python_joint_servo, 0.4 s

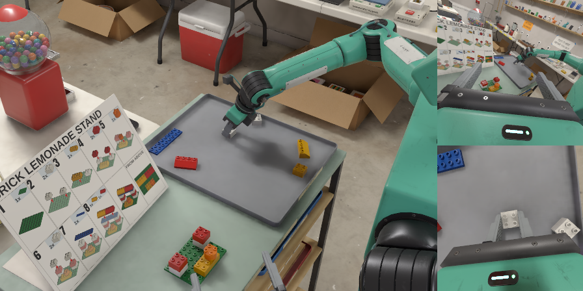R joints 81 56 -97 102 -121 63 63, 653 -328 25, 41 -5 -91, -13 -99 -1, 30. L joints -23 37 64 144 -57 67 -17, 326 341 328, 63 -77 -7, -75 -63 21, 110. Torso joints 585. Camera 118 803 1029, 34 -68 -65, -89 -46 1
right.servo_j([1.411, 0.975, -1.698, 1.782, -2.105, 1.104, 1.098])
right.gripper.move(0.030)
left.servo_j([-0.403, 0.643, 1.112, 2.509, -0.986, 1.178, -0.290])
left.gripper.move(0.110)
torso.move(0.585)

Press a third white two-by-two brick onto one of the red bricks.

right.servo_j([1.442, 0.973, -1.675, 1.820, -2.086, 1.155, 1.114])
right.gripper.move(0.021)
